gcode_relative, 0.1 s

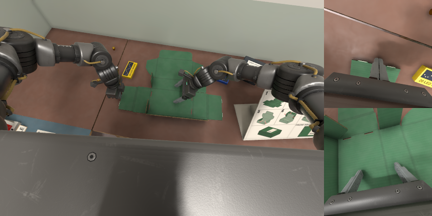R 522 -48 18, 2 57 -82, 100 -4 0, 90. L 486 258 17, 1 2 -100, 100 -5 1, 0. Base. Camera 106 5 742, 41 2 -91, 6 -100 0

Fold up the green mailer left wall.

T2 G91 G1 X-0.4 Y-3.6 Z8.6 A0.0 B0.0 C0.0 S5.0
